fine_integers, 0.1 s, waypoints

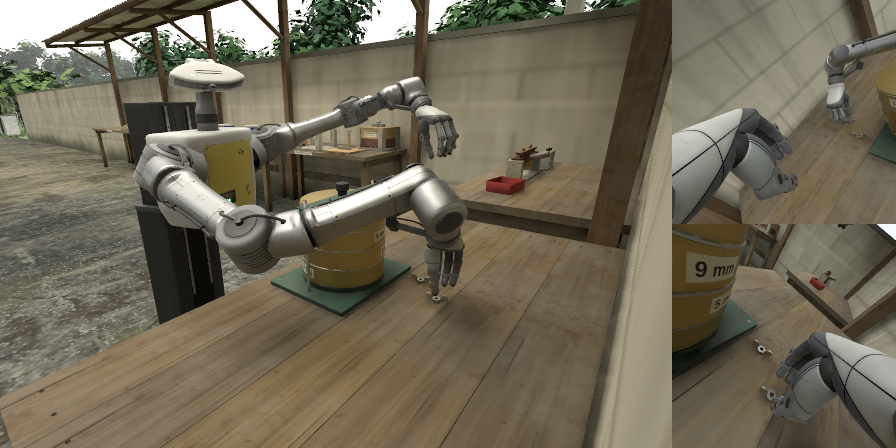R 766 -176 45, 0 2 -100, 16 99 2, 30, tips 15 28 134, 25 73 135, 7 74 135, -11 75 131. L 712 169 283, 18 -17 -97, -71 66 -25, 30, tips 15 -28 134, 25 -74 136, 7 -73 135, -11 -74 132. Base. Camera 811 -906 424, -34 88 -32, 94 35 -2
76616,-17629,4523,-2555,-31282,-303,2996,1479,2757,13406,2498,7348,13535,661,7397,13531,-1146,7456,13138,71204,16938,28258,-12044,27734,-3528,2967,1480,-2763,13403,2469,-7368,13551,681,-7332,13533,-1112,-7410,13160,0,0,0

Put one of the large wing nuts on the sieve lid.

76686,-17673,3459,-2577,-31287,-298,3012,1430,2728,13428,2496,7381,13582,659,7355,13579,-1150,7494,13143,71195,16916,28256,-12016,27685,-3619,2984,1524,-2736,13409,2467,-7373,13549,680,-7344,13536,-1096,-7378,13155,25,-70,8
